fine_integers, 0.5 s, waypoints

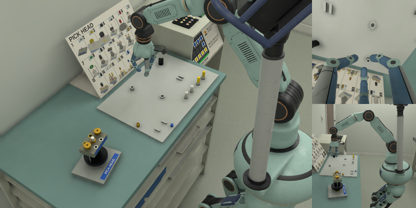R 533 92 121, -1 0 -100, 2 100 0, 33, tips 0 -25 146, 21 12 146, -21 12 146. Base. Camera -285 889 1041, 49 -52 -70, -72 -69 1
53303,9156,12050,-390,-31321,21,3267,0,-2469,14623,2110,1242,14633,-2069,1184,14635,0,0,0

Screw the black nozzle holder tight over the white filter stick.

60774,-9360,7405,7994,-30352,112,3281,0,-2477,14622,2114,1254,14628,-2083,1183,14631,10,-19,0
